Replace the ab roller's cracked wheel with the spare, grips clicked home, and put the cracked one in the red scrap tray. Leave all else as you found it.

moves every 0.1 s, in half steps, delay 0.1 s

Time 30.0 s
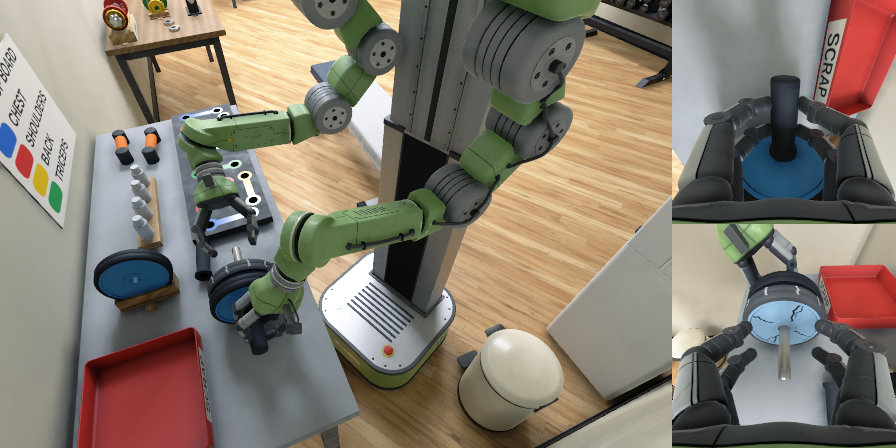C549 R440654367532550420407500463069t519458646i518542646m482542646r482457647e491623446 L457666326453587483420450468023t519520645i518481645m482481645r482520646e554626373

hold
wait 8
Rt500498500i500502500m500502500r500498500
Rt500487501i500513501m500513501r500487501
Rt500466496i500534496m500534496r500466496
Rt500453486i500549487m500549487r500451487
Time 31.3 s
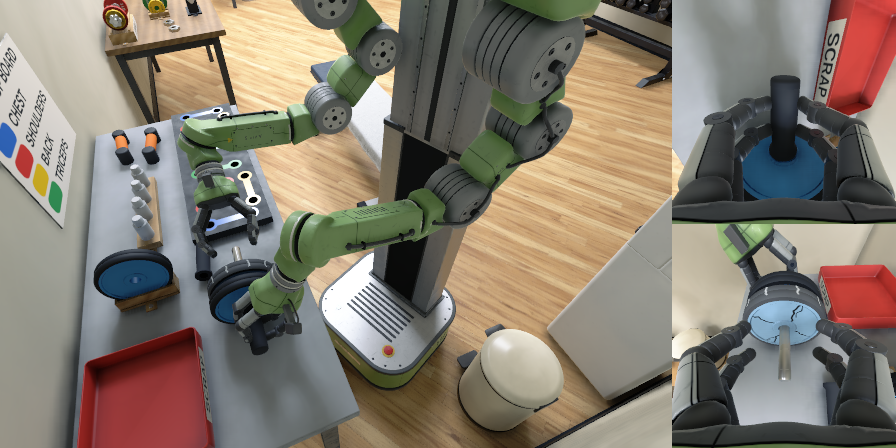C549 R440654367532550420407501463077t519453647i518546647m482546647r482454647e491623446 L458666326453587483420450468023t519520645i518481645m482481645r482520646e554626373

Rt500458481i500545481m500545481r500455481
Rm500528485
Rt500488491
Rt500491493
Rt500492493
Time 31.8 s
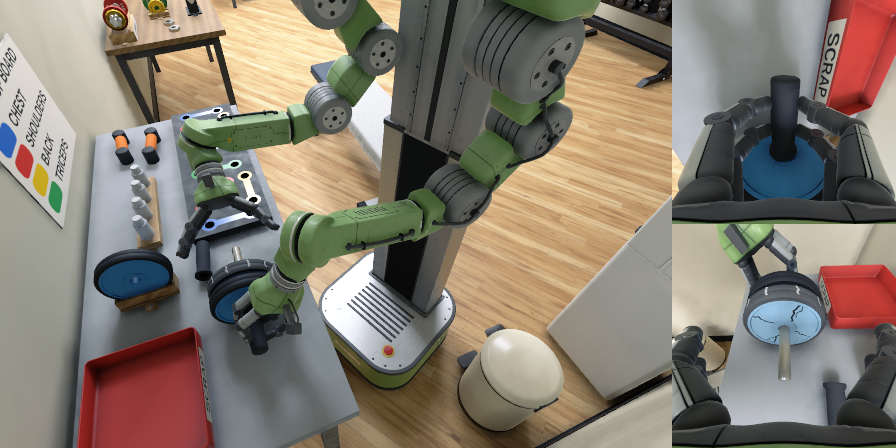C549 R440654367532550420407501463126t519405633i518599631m482601629r482399630e491623446 L457666326453587483420450468023t519520645i518481645m482481645r482520646e554626373

Rt500498498i500503498
R504500499t500504503i500495503m500495503r500505503
R506506492499500501500t500510508m500489507r500506504
R511516482t500510508m500494503r500506503
R514528468i500495503m500495503r500506503
